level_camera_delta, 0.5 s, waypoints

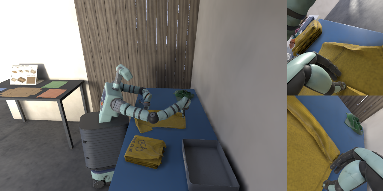R 335 787 1252, 4 100 -6, 23 5 97, 26, tips 13 20 104, 18 59 105, 4 59 105. L -6 827 1286, 0 100 1, 15 -1 99, 14, tips 13 -26 105, 18 -53 105, 3 -53 106. Base. Camera 848, -1 42 91, 100 2 0

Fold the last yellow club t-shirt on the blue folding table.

R500500500t500500500i500501500 L500472455506500499499t500500500i500499500m500500500 B500499499
